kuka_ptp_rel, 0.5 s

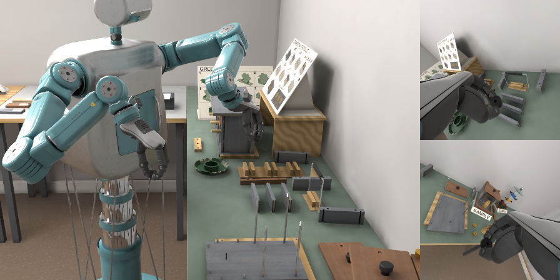R joints 43 51 -15 125 51 -102 37, 458 -308 303, 1 -1 -100, 100 -1 1, 19, tips 15 29 124, 23 63 125, 6 63 125. L joints 115 9 -115 88 88 -103 167, 509 126 280, 25 1 -97, -2 -100 -2, 16, tips 15 -31 124, 24 -66 126, 6 -59 123. Torso joints 375. Base. Camera 1146 -1083 788, -52 78 -36, 83 56 2

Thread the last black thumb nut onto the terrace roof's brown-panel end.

R: PTP_REL {A1 0.84, A2 -0.48, A3 -0.67, A4 0.94, A5 -0.31, A6 -1.14, A7 0.89}
R: GRIP(4.1)
L: PTP_REL {A1 0.36, A2 1.22, A3 -0.01, A4 1.66, A5 -0.10, A6 0.23, A7 0.55}
L: GRIP(1.3)
L: SET_thumb({thumb_x 0.0, thumb_y -1.1, thumb_z 0.0})
SET_base({forward -9.9, left 23.6, turn_left 2.19})
